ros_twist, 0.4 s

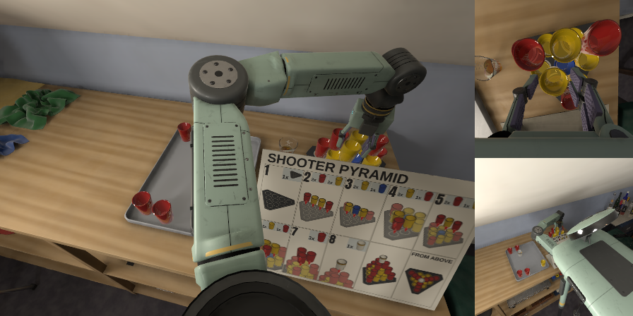R 753 -218 132, 17 -4 -98, -21 -98 0, 57. Base. Head 12 48. Camera 233 16 585, 66 14 -74, 21 -98 0

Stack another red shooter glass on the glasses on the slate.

twist: {linear: {x: 0.001, y: 0.082, z: 0.080}, angular: {x: -0.01, y: -0.06, z: -0.03}}
gripper: {position: 0.057}
cmd_vel: {linear: {x: 0.000, y: 0.000}, angular: {z: 0.000}}
head: {pan: 0.00, tilt: 0.00}
